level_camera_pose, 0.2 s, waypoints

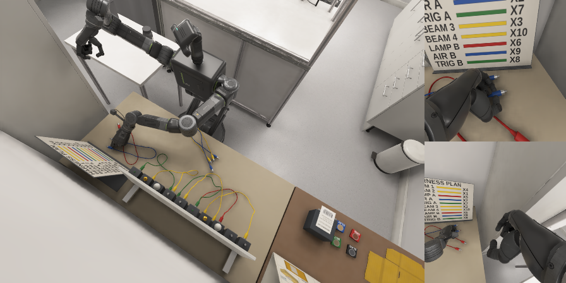R -482 703 745, 11 96 -25, -91 0 -42, 13, tips 17 27 106, 17 66 108, 6 44 74, -10 40 66, -21 39 59. L -479 1108 521, -51 85 13, 26 0 97, 1, tips 18 -34 106, 19 -57 108, 7 -43 71, -10 -41 63, -21 -39 57. Base. Camera 1105, 8 89 44, 100 -9 0
R380676436511596475409500458013t500500500i500500500m500500500r500500500l500500500 L380777380449585513526500597001t500500500i500500500m500500500r500500500l500500500 B500500500

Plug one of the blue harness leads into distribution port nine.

R380676436511596475409500459013 L380775381449585514526500597000t503481489i503519488m500500498r500500498l501499497
